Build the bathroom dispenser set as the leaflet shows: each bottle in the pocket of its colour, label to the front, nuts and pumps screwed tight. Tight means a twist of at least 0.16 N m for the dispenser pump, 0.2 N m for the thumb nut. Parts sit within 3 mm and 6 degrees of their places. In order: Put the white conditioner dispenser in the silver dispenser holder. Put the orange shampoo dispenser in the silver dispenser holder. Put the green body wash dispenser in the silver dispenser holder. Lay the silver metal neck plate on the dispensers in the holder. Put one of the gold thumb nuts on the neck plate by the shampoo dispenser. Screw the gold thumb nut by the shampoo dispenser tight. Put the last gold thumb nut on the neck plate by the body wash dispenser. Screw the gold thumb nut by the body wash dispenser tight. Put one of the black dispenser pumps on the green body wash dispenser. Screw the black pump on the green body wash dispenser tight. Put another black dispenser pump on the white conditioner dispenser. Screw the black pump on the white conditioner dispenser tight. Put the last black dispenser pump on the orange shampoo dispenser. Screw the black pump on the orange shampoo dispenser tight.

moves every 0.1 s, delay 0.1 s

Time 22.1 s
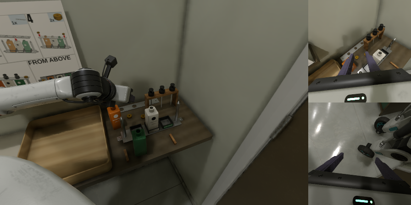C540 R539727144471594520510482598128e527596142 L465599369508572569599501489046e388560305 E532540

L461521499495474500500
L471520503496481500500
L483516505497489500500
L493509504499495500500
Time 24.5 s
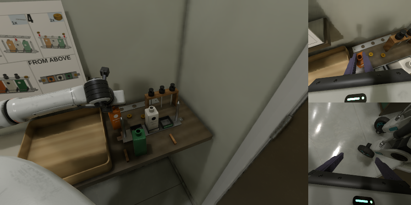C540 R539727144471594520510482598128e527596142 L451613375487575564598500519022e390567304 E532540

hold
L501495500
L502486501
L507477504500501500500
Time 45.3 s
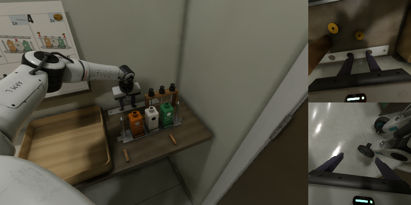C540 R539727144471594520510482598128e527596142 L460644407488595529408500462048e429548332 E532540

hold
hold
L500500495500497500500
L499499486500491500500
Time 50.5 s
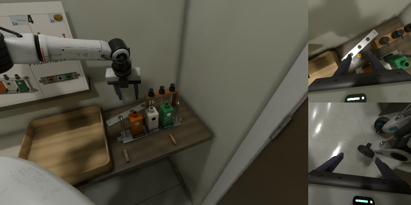C540 R539727144471594520510482598128e528596142 L465608387493594535598500521065e408530323 E532540

L468470495510467504500
L469469492509470505500
L476473491506478504500
L486481492503487503500
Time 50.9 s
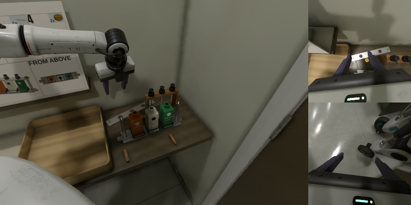C540 R539727144471594520510482598128e528596142 L452595384472587540580499560065e406526321 E532540

L493490495500494502500
hold
hold
hold
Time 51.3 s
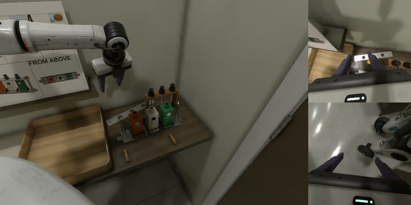C540 R539727144471594520510482598128e528596142 L450592382468587538577500564065e406525321 E532540

hold
hold
B508500499
B521500496
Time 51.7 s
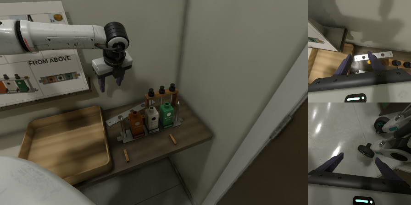C540 R539727145471594520510482598128e528596142 L450592382468587538577500564065e406525322 E532540

B528500494
B522500495
B509500498
hold
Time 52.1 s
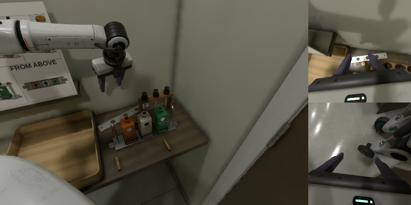C540 R539727143471594520510483598128e527596141 L450593382468587538577501564065e406525320 E532540

hold
hold
hold
hold
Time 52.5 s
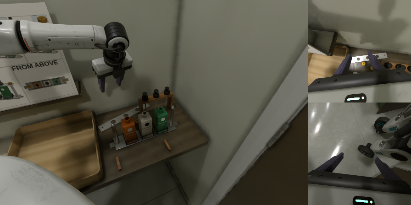C540 R539727144471594520510483598128e528596142 L450593382468587538577500564065e406525321 E532540

L500513501
L501528503
L501541504
L501548505
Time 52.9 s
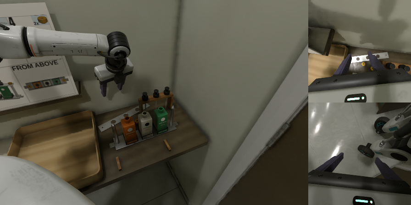C540 R539727144471594520510482598128e528596142 L451603383468587538577500564065e408529323 E532540

L500551505
L500552504
L501551504
L501547504
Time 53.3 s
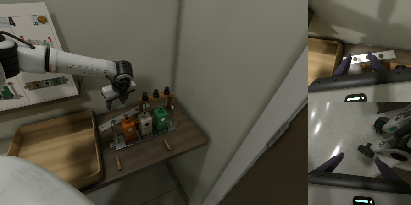C540 R539727144471594520510482598128e528596142 L451627385468587538577501564065e413536326 E532540

L501537502
L500526501
L500513501
hold
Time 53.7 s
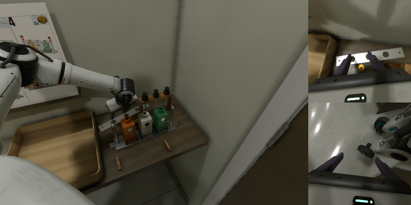C540 R539727144471594520510482598128e528596142 L451639386468587538577500564065e417541328 E532540

hold
hold
hold
hold
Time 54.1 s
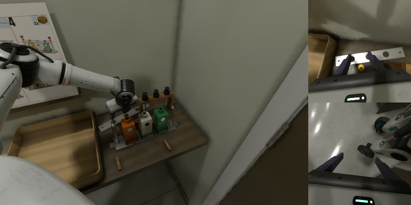C540 R539727144471594520510482598128e528596142 L451639386468587538577500564065e416541328 E532540

hold
L500505499500499500500
L500511499
L500512500
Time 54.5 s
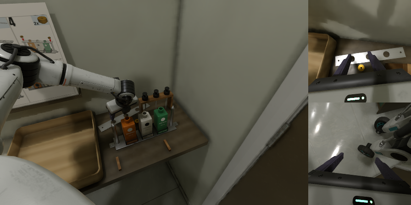C540 R539727144471594520510482598128e528596142 L451641386468587538576500565065e417543329 E532540

L500509500
L500505500
hold
hold
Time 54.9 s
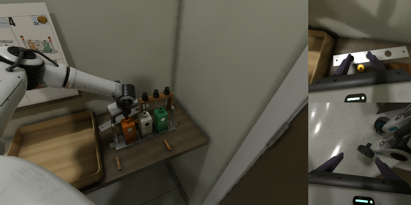C540 R539727144471594520510482598128e528596142 L451644386468587538576500565065e418544329 E532540

hold
hold
L500500500500500500473
hold
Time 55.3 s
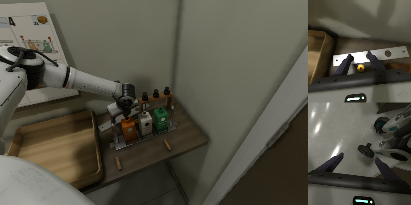C540 R539727144471594520510482598128e528596142 L451644386468587538576500564065e418544329 E532540

hold
hold
hold
hold
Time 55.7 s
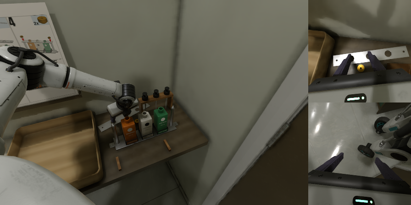C540 R539727144471594520510482598128e528596142 L451644386468587538576500565065e418544329 E532540

hold
hold
hold
hold
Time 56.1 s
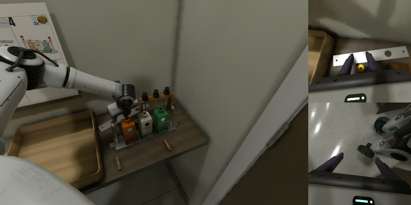C540 R539727144471594520510482598128e528596142 L451644386468587538576500564048e418544329 E532540

L500500500500502500500
L500500499500506500500
L500500499500507500500
hold
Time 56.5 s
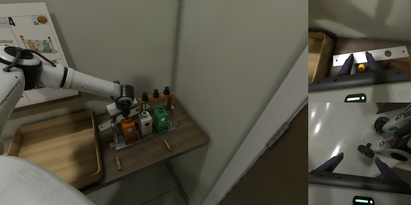C540 R539727144471594520510482598128e528596142 L451644386470587540581500559048e416543328 E532540

L501500500
hold
hold
hold
